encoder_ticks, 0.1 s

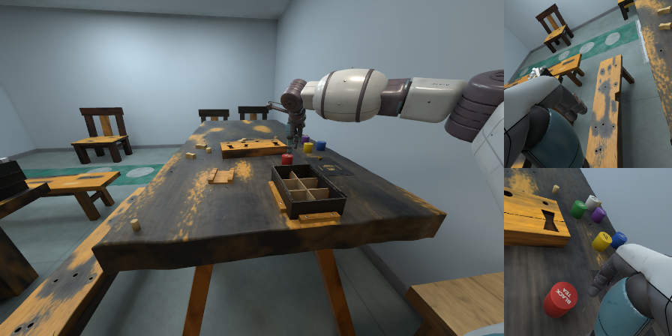R joints -7 116 44 89 73 -85 81, 759 -632 1095, -1 1 -100, 45 -90 -1, 43, tips 22 15 153, 22 102 155, 8 54 92. L joints 150 58 -74 111 87 -99 53, 649 251 1286, 0 0 -100, -100 0 0, 119, tips 21 14 152, 30 -130 154, 6 -130 154. Torso joints 340. Base. Head -34 24. Camera 239 -51 1324, 76 -51 -41, -56 -83 0
1963,3363,2550,3060,2880,1082,2974,43,22,15,153,22,102,155,8,54,92,3755,2705,1205,3316,3042,926,2648,119,21,14,152,30,-130,154,6,-130,154,340,0,0,2048,1662,2320

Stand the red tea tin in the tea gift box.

1911,3406,2549,2975,2894,1127,2972,45,22,13,153,21,103,155,8,54,93,3755,2705,1205,3316,3043,925,2648,119,21,14,152,30,-130,154,6,-130,154,340,0,0,2048,1662,2320
